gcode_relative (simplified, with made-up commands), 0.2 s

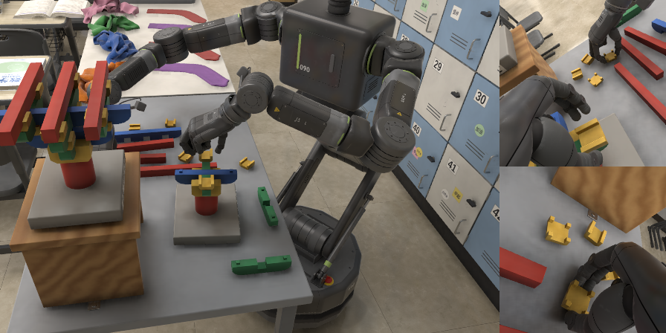R 628 -303 816, 0 0 -100, 76 65 0, 30, tips 15 23 125, 24 68 125, 6 68 125, -10 40 66, -22 39 59. L 520 -28 977, -15 -17 -97, -70 71 -2, 47, tips 15 -15 124, 24 -77 126, 6 -77 125, -10 -42 59, -22 -41 53. Base. Camera 1124 593 1571, -63 -50 -60, -65 76 5

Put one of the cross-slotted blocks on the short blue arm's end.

T1 G91 G1 X0.0 Y0.0 Z0.0 A0.0 B0.0 C0.0 S14.7
T1 M100 (thumb) 0.9 6.6 -1.6
T1 M100 (index) 0.2 -2.9 -0.1
T1 M100 (middle) 0.0 -1.8 -1.0
T1 M100 (ring) 0.0 0.0 -1.0
T1 M100 (little) 1.0 0.0 -1.0
T2 G91 G1 X0.7 Y6.0 Z24.1 A2.1 B-1.6 C-5.0 S49.0
T2 M100 (thumb) -0.1 -1.9 0.0
T2 M100 (ring) 0.0 1.3 3.7
T2 M100 (little) -0.1 0.9 2.2
